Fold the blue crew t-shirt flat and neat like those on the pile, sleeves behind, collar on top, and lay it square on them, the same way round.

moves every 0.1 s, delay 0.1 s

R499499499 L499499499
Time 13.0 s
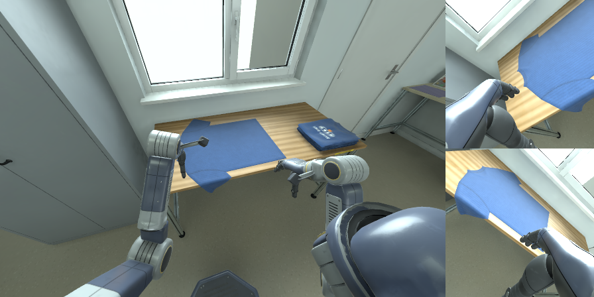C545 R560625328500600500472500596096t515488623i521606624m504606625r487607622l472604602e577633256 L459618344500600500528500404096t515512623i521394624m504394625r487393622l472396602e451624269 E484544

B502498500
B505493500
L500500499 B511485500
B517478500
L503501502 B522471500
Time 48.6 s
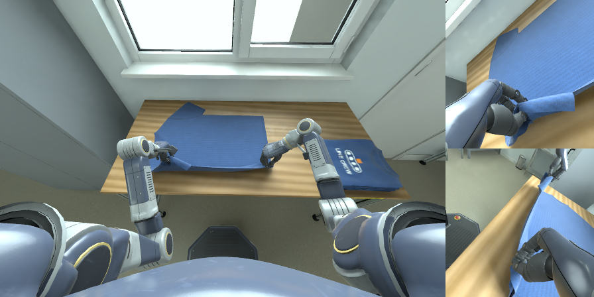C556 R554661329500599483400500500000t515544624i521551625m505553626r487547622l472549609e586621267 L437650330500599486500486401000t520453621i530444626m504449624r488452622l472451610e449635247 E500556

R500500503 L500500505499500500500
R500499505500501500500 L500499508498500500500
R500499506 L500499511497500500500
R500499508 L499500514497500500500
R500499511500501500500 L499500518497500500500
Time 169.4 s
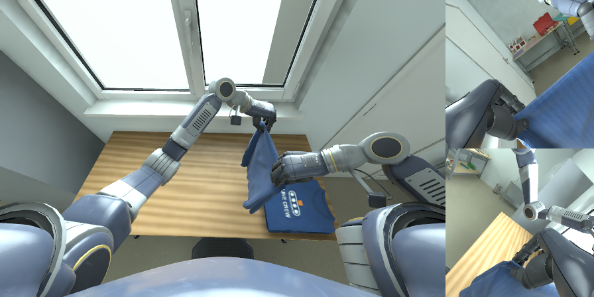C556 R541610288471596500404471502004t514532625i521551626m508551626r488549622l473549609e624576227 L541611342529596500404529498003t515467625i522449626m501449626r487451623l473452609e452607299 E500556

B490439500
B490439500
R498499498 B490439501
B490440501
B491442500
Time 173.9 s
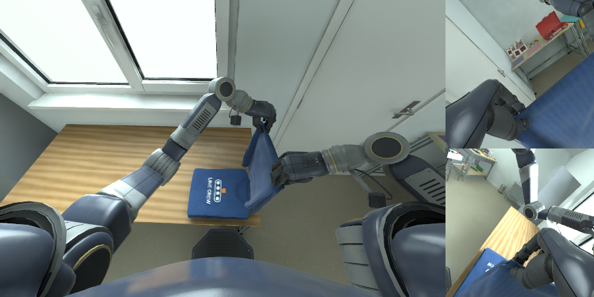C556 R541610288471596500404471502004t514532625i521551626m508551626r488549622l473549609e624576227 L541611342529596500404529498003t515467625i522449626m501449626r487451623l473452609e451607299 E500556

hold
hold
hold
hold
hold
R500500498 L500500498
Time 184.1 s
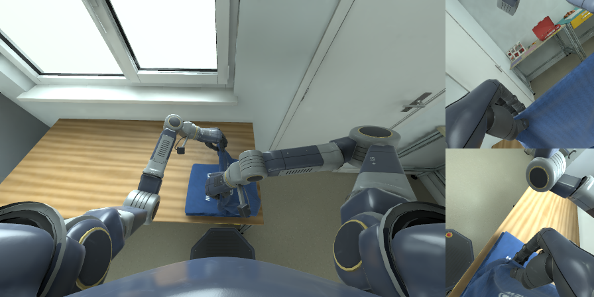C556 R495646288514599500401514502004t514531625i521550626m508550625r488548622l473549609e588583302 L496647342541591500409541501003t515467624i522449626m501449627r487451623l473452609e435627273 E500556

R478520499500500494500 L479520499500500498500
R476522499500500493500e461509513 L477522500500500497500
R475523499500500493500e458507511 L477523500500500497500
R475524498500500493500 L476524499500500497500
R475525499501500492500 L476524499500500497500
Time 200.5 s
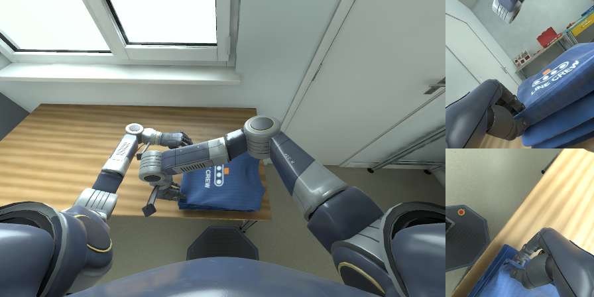C556 R458651288555584499416555501004t514531625i521549625m507550625r488548621l473549609e526580308 L461650342557582499418557501003t515466624i522449626m501449627r487451623l473452609e407615271 E500556

R500501498500500497500 L499501498500500496500
R499502499500500496500 L498502499500500494500
R497503499500500495500 L497504499500500492500
R497504499500500493500 L497505498500500491500
R497504499501500493500 L496505498500500490500
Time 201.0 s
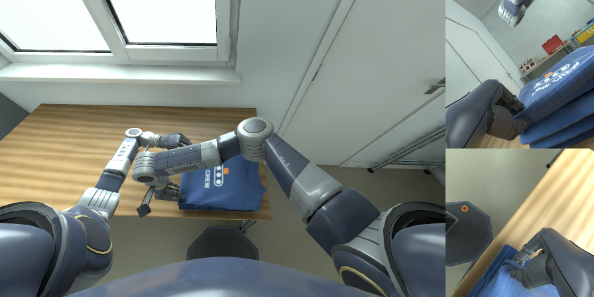C557 R457652288562578499422562501004t514531625i521549625m507550625r488548621l473549609e520580305 L459652342568574499426568501003t515466624i522449626m501449627r487451623l473452609e409616272 E500556

R497504498501500493500 L496505498500500490500
R497504499500500493500 L497505498500500490500
R498503499500500493500 L497504499500500491500
R498502499500500495500 L498503499500500493500
R499502499500500497500 L499502498500500495500
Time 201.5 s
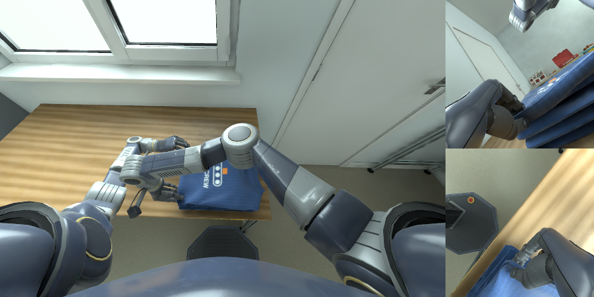C556 R455654288572570499430572501004t514531625i521549625m507549625r488547621l473549609e511581300 L458654342580560499440580501002t515466624i522448626m501449627r487451623l473452609e413615278 E500556

R500501499500500498500 L499502498500500497500
R500500498500500498500
R500500499 L501501499
hold
hold
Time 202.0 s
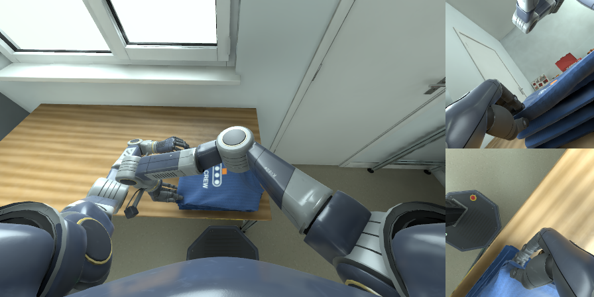C556 R455654288574568499432574501004t514531625i521549625m507549625r488547621l473549609e509581298 L457654342582557500443582501002t515466624i522448626m501449627r487451623l473452609e414615279 E500556

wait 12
Rt505540482i498481491r500498498 Lt505464483i497523489m504512493r500502499l499499500
R502499499t503527490i499494497m497498498r499505500l499506500 L502499499t503477491i498509496m503504496r500495499l498493501
Rt501507498i500509500m497510500r500512500l499513501 L502498498t501496498i499495499m500490500r500489499l498485501
R502498499501500501500t501497499i500515500m498515500r500516501l499515500 L501497498t500506500i500488499m498488500r500486499l500484500
R502497499i501517500m499514500r501511500l500510500 L501496499t500509501i500487499m499488499r501489499l501490499
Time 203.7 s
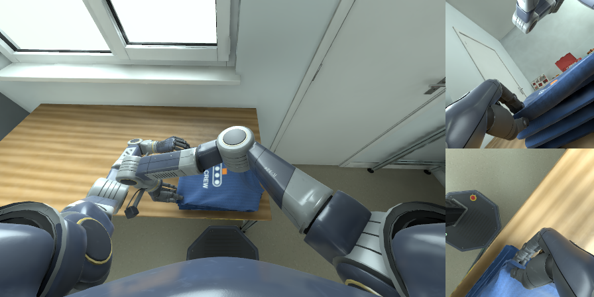C557 R455654288573568499432574501008t514533624i521555626m505556625r487556621l472558610e510581299 L457654341582558499442582501007t515465624i521443626m504442627r487443622l471441610e414615279 E500556

R502497499500500501500t501493500i500512499m499509500r500508500l501506499 L502495499500500501500t499509501i500489499m500492498r501493500l501494499
R502498499t500497500i500503500m499503500r500503500l501504500 L502495499t499505500i500496500m500497499
R502498499t500499500 L501496499i500501500r500499500l501498500
Rt500501500i500498500m500499500 L501497499m500501500
Rt500505500i500500499r500497500l500497500 L501498498500500501500t500499500
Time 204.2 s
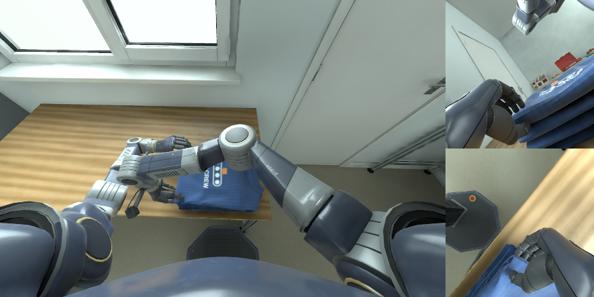C556 R456653288573569499431573501025t515527624i521567625m503567625r488566622l473568610e511581300 L457652342581558499442581501026t515474624i521433625m504433625r488434622l472432609e413616278 E500556

R500500499500500501500t501509498i500498499 L500498498
R499500499500500502500t501512497i500497499m501498499 L498499499500500501500
R497500499500500503500t501508498 L497499499500500501500t500499500
R495500499500500503500t500503499i500499500m500499500r500499500 L496499499500500502500
R493499499500500504500t500500501 L494499499500500503500
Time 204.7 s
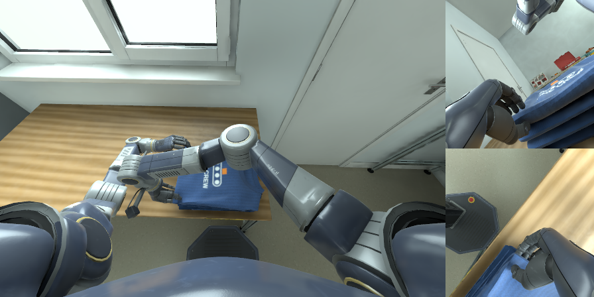C556 R454653288571571499429571501012t516538622i521564624m504565624r488564622l473565610e511581300 L456652342580560499440580501024t515473624i521434625m504434625r487434622l473432609e413615277 E500556

R491499499500500506500t499498501i500501501r500499500l500499500e500497501 L492499499500500504500e492494501
R490499499501500508500t500498501r500498500 L490498498500500505500
R489499499501500508500t500498500l500498500 L489498498500500506500
R489498499500500508500r500498500 L489498499501500507500
R490497499500500509500t499493501m500501500r500505500l500505500 L489497499501500507500
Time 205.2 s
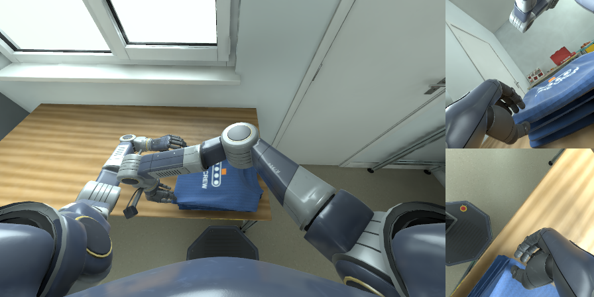C556 R449653288562578500422562501015t516535623i521565625m504565625r488562622l473564609e512580301 L451652341575566499434575500024t515472624i521434625m504434625r487434622l473432609e409613276 E500556

R491495500500500509500 L490495498500500507500
R492494499500500509500 L491494498500500506500
R494494499500500508500 L492494498500500506500
R495495499500500506500 L494494498500500505500
R496495499500500505500 L495495498500500504500
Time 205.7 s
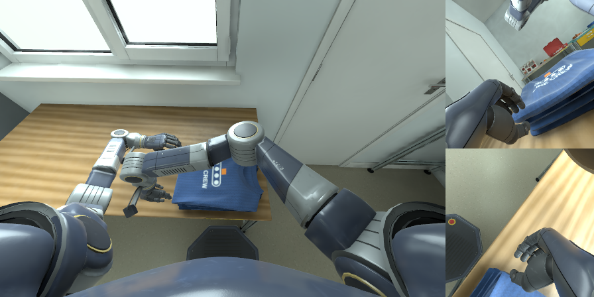C556 R443651288549587500413549501022t514529624i521565625m504566625r488566622l473568610e516581303 L445650341566575500425566501023t515472624i521434625m504434625r487434622l473432609e405612273 E500556

R498496499500500504500 L497496498500500503500
R499497499 L498497498500500503500
R500498499500500502500 L499498498
L500498499
hold
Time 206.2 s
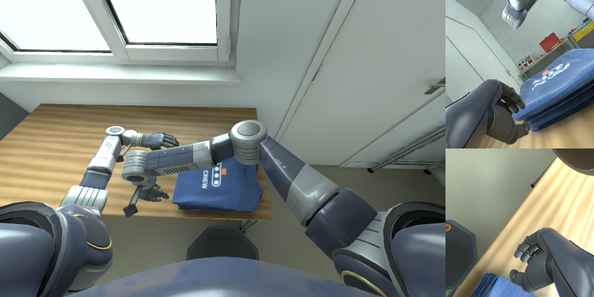C556 R441650288543590499410543501022t514529624i521565625m504566625r488566622l473569610e518581304 L442649341562579500421562501023t515472624i521434625m504434625r487434622l473432609e403611272 E500556

R501499499
hold
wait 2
L502499498
L503499498
L503499498
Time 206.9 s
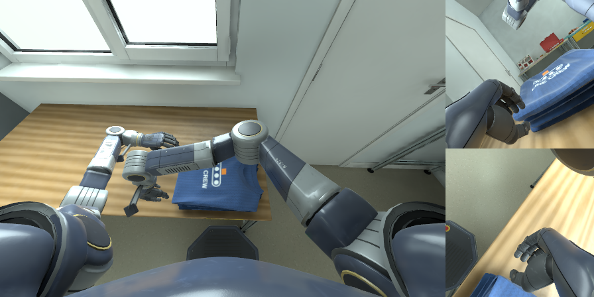C556 R441650288543590499410543501022t514529624i521565625m504566625r488566622l473569610e518581304 L442649341562579499421562501023t515472624i521434625m504434625r487434622l473432609e403611272 E500556

hold
hold
R502496500501501501500t501496500i500504500m500503500r500503500l500503500 L500497498500500501500t500504500i500496500m500496500r500496500l500495500
R504493501501501503500t501488500i500512500m500512500r500511500l500511500e507495505 L498495498500499502500t500512500i500488500m500488500r500489500l500487500
R505492501500500504500t500480500i500520500m500519500r500518500l500519500 L497493498499499503500t500520500i500480500m500481500r500485501l500480500
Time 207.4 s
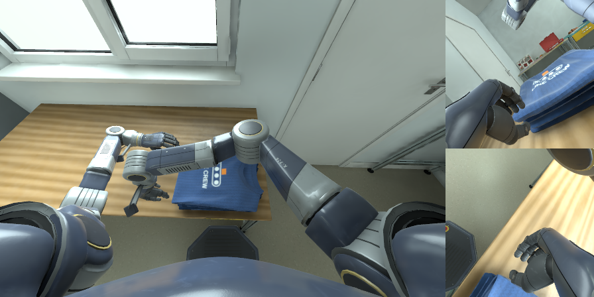C557 R441648289541591500409541502031t515524624i521570625m504570625r488571622l473573610e520580305 L442648340561579500421561500033t515477624i521429625m504429625r487429622l473426610e402611271 E500556

R505491501500500504500t500475500i500524500m500519501r500523500l500520498 L496491497499498504500t500525500i500476500m500476500r500480501l500478497
R505490501500501504500t500477501i500525500m500525501r500522501l500519495 L495488496499498506500t500525500i500478500m500474500r500478500l500480494
R505489502501501504500t500479498i500518499m500521500r500522499l500515494 L493485495498497507500t501518499i500481499m500480500r500479499l500489495
R506487503501501505500t500487498m500515499r500514499l499511494 L490483494497496507500t500511498l500493496e488494489
R507486503500501506500i500505499 L488481493497495508500i500495499r500491499l499494497
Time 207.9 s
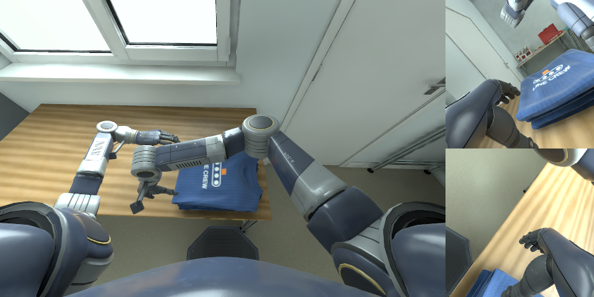C557 R443644290534594500406534503095t515492624i521602625m504602626r488603622l472601604e525579308 L438643339553585500415553495096t515508624i521397625m504396626r487399622l473402605e400611267 E500556

R509485503500501507500 L487478493497493509500t500503499l499494497
R510484503501502507500 L486477492496492510500m500499500
R512483504501502507500e522496507 L485478491496492510500
R513483505500502507500e525495507 L485479491497491510500
R515485505500502507500 L486480492497491509500
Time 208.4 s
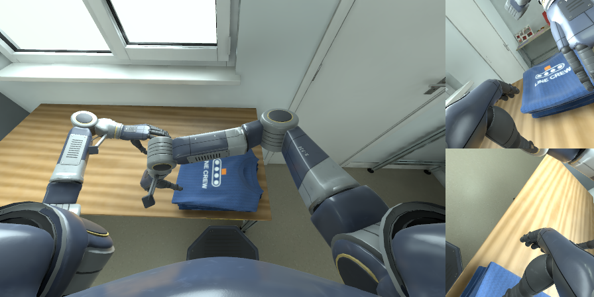C556 R448634293520598500402520507096t515488623i521606624m504606625r488607622l472601604e539577313 L428630335534594500409534477096t515512623i521394624m504394625r487393621l472396602e391606258 E500556

R516487505501502506500 L487482492497491507500
R519490506501502505500 L489485493497492506500
R522491507500503505500 L490487494498493506500e492491492
R526491508500503505500 L493490495499494504500e493492493
R530491509500503505500 L495493496499495503500
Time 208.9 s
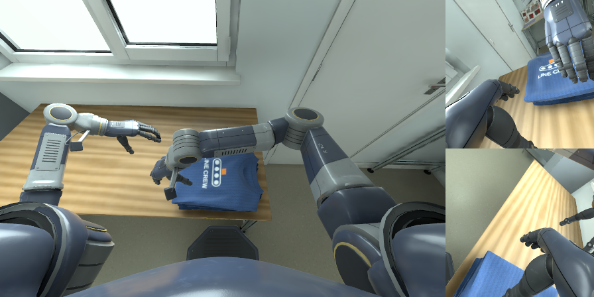C556 R459628297509600500401509512096t515488623i521606624m504606625r488607622l472601604e556578314 L421623332523597500410522462096t515512623i521394624m504394625r487393621l472396602e387602252 E500556

R534491509500504505500 L496494497499497502500
R537491510500504505500e547503490 L497495497499498502500
R540492511500504505500e550500486 L500497498500499501500
R543492511500504505500
R547493510500504504500
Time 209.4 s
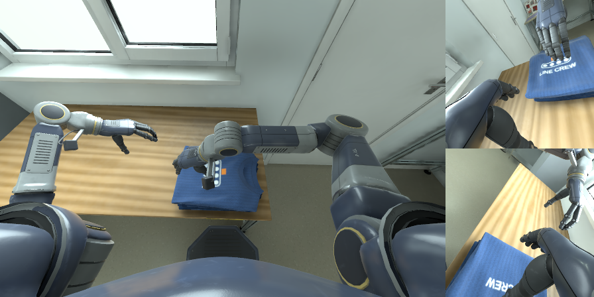C556 R477624303499600500402499519096t515488623i521606624m504606625r488607622l472601604e577580309 L420621331521598500411519459096t515512623i521394624m504394625r487393621l472396602e386601251 E500556

R549494509500505504500
R550495508500505503500e550500462
R551496507500505502500e546497458
R550497505499506501500e540498455
R549498503499506501500e535500451
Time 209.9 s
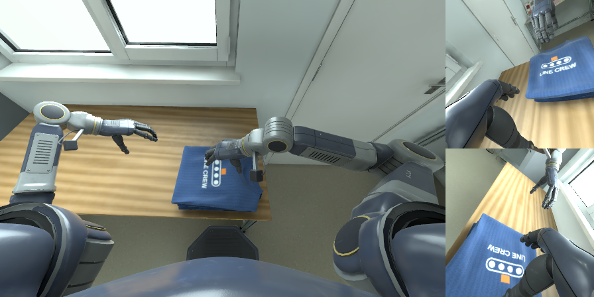C556 R503621308492600501404492528096t515488623i521606624m504606625r488607622l472601604e606581289 L419621331521598500411519459096t515512623i521394624m504394625r487393621l472396602e386601251 E500556

R548499501499505500500e530498451
R546499499499506500500e524498451
R545499499499506500500e519498451
R545500499500506499500e514498452
R544500498500506499500e508500454
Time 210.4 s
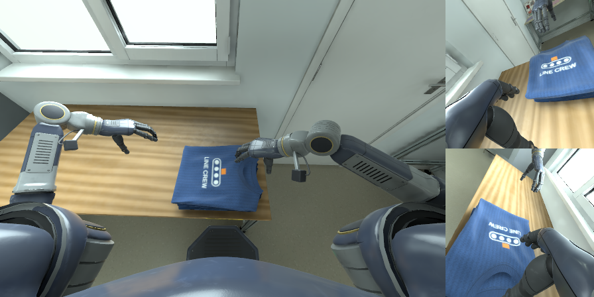C556 R532621309491600501409492540096t515488623i521606624m504606625r488607622l472601604e623581255 L419621331521598500411519459096t515512623i521394624m504394625r487393621l472396602e385601252 E500556

R542500497499506500500e505499456 L500500499
R540500498499506500500
R539500498499505500500
R537500498499505500500
R535500497499505499500e498498473
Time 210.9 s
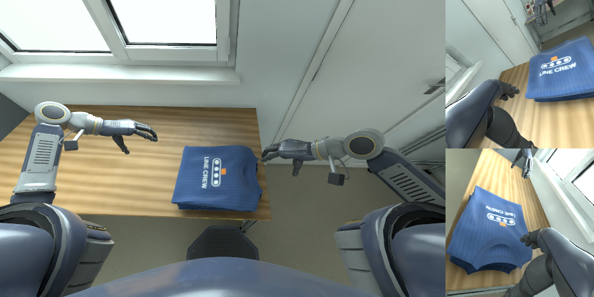C556 R552621308491600500413492549096t515488623i521606624m504606625r488607622l472601604e624581236 L419621331521598500411519459096t515512623i521394624m504394625r487393621l472396602e386601252 E500556

R533500497500505499500e497496477
R531500497500505500500e496498480
R528500497499504500500
R526501497499504499500
R524501497500504499500
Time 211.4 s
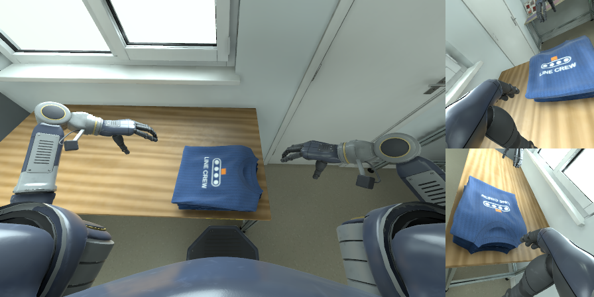C556 R570621307491600500418493557096t515488623i521606624m504606625r488607622l472601604e621581221 L419621331521598500411519459096t515512623i521394624m504394625r487393621l472396602e385602252 E500556

R522500497500504500500
R519500497500503500500
R517500497500502500500e500493493
R515500497499502500500e504480494
R513500497499502500500e506468495
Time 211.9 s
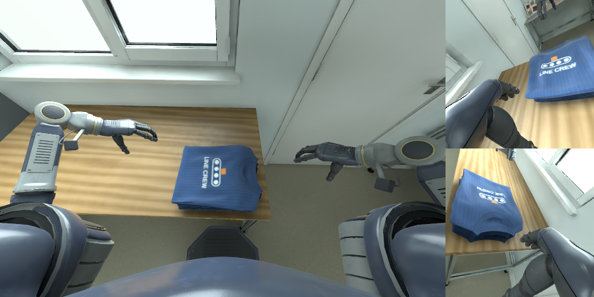C556 R580621306491600501421493561096t515488623i521606624m504606625r488607622l472601604e620580217 L419621331521598500411519459096t515512623i521394624m504394625r487393621l472396602e385601252 E500556

R511500498500502500500e507456497
R511500498500502499500e506451499
R510500498500502499500e503466500
R508500498500502500500e500485499
R508500497e499490498
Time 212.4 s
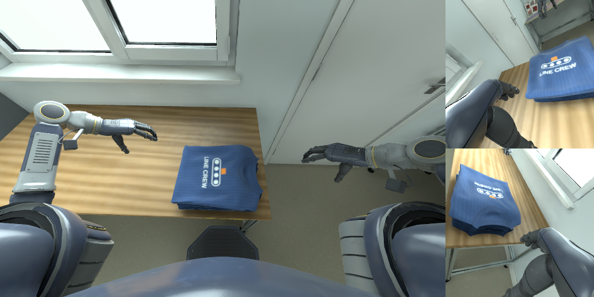C556 R586622305492600500424494564096t515488623i521606624m504606625r488607622l472601604e623560215 L419621331521598500411519459096t515512623i521394624m504394625r487393621l472396602e385602252 E500556

R507500497500501500500e500488500 Le500501501
Re500491501
R501500499
hold
hold
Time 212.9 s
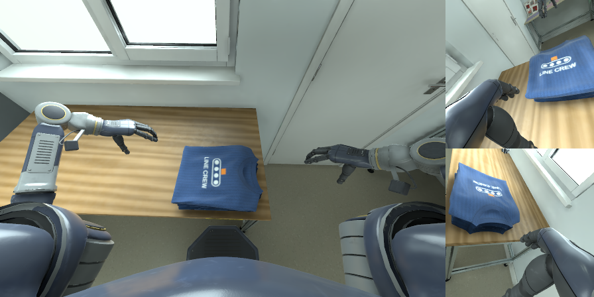C556 R589622304492600500424494565096t515488623i521606624m504606625r488607622l472601604e622556215 L419621331521598500411519459096t515512623i521394624m504394625r487393621l472396602e386602252 E500556

hold
hold
R499499499 L499499499
hold
hold
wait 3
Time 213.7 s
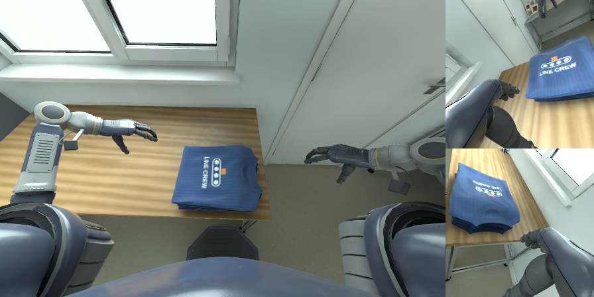C556 R588622304492600500424494565096t515488623i521606624m504606625r488607622l472601604e622556215 L419621331521598500411519459096t515512623i521394624m504394625r487393621l472396602e385601252 E500556

hold
hold
hold
hold
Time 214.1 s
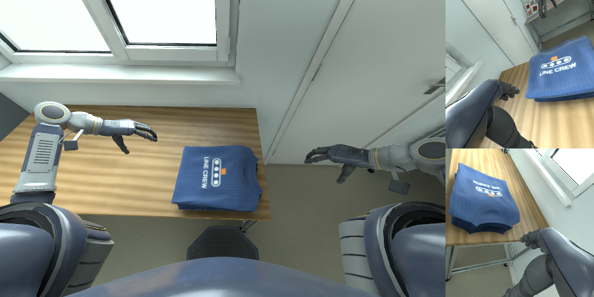C556 R588622304492600500424494565096t515488623i521606624m504606625r488607622l472601604e622556215 L419621331521598500411519459096t515512623i521394624m504394625r487393621l472396602e385601252 E500556

hold
hold
hold
hold
hold
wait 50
done
